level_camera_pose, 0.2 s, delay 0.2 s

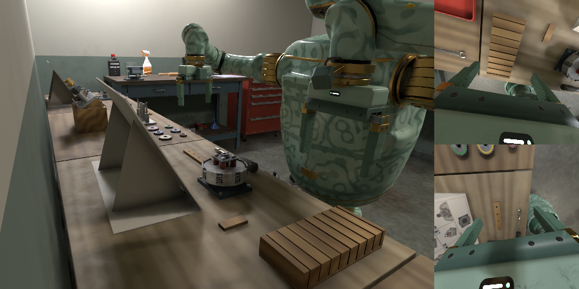R -74 162 993, 0 100 -1, 74 0 67, 110. L 199 161 442, -1 100 1, -52 -1 85, 110. Base. Camera 342, 1 31 95, 100 -2 0
R481541498500600499574500567110 L550540360499600501448499585110 B500500500

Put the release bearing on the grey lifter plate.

R481541498500600500574500567110 L552541358499600500448500585110
